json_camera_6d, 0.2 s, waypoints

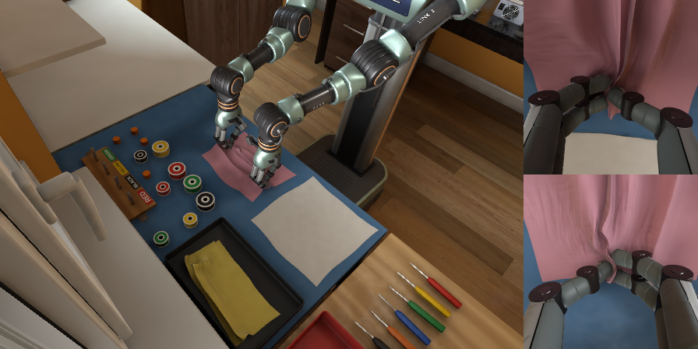R -103 -105 1142, -4 65 76, -73 50 -47, 0, tips 0 -7 142, 12 9 144, -12 9 145. L 11 16 1053, -5 64 77, 73 -50 47, 0, tips 0 5 140, 12 -9 144, -12 -9 143. Base. Camera 837, 5 -63 -77
{"right": {"position": [-0.103, -0.105, 1.142], "rotation": [0.685, 0.568, -0.456, -0.728, 0.502, -0.467], "gripper": 0.000, "thumb": [0.000, -0.007, 0.142], "index": [0.012, 0.009, 0.144], "middle": [-0.012, 0.009, 0.145]}, "left": {"position": [0.011, 0.016, 1.053], "rotation": [-0.680, -0.588, 0.439, 0.732, -0.498, 0.465], "gripper": 0.000, "thumb": [0.000, 0.005, 0.140], "index": [0.012, -0.009, 0.144], "middle": [-0.012, -0.009, 0.143]}, "base": [0.000, 0.000, 0.000]}

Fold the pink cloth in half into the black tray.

{"right": {"position": [-0.103, -0.104, 1.143], "rotation": [0.685, 0.568, -0.456, -0.728, 0.503, -0.466], "gripper": 0.001, "thumb": [0.000, -0.010, 0.144], "index": [0.012, 0.010, 0.145], "middle": [-0.012, 0.009, 0.146]}, "left": {"position": [0.011, 0.016, 1.053], "rotation": [-0.679, -0.588, 0.439, 0.732, -0.499, 0.465], "gripper": 0.000, "thumb": [0.000, 0.006, 0.142], "index": [0.012, -0.006, 0.144], "middle": [-0.012, -0.007, 0.144]}, "base": [0.000, 0.000, 0.000]}
